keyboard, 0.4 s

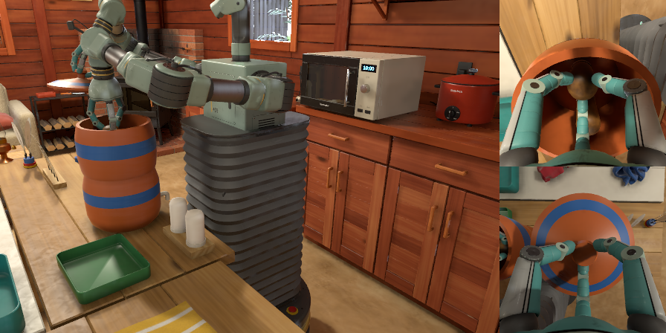R -565 151 1319, -43 84 -33, -20 27 94, 28, tips 0 -21 145, 21 13 146, -17 11 145. L -418 289 1116, -6 99 16, 51 -11 85, 38, tips 0 23 146, 21 -11 146, -29 -17 146. Base. Camera 579, 0 35 94, 100 0 0

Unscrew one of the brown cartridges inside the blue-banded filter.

R> x15 L> d1 f3 q23 x15 thumb 0 -3 -3 index -5 1 -6 middle 3 3 -4
